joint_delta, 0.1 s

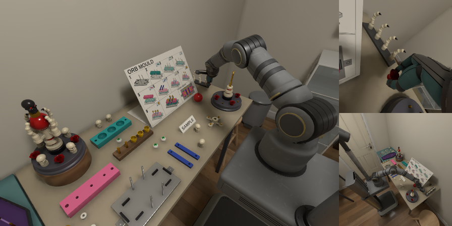R joints 24 61 -18 68 -19 24 56, 531 -381 851, 0 0 -100, 36 -93 0, 7, tips 13 25 104, 13 52 104, 5 37 56. Torso joints 579. Base. Camera 112 489 1400, 50 -59 -64, -76 -65 0

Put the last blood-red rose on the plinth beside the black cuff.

R444461400595527543649493t501509498i501492498m500500499
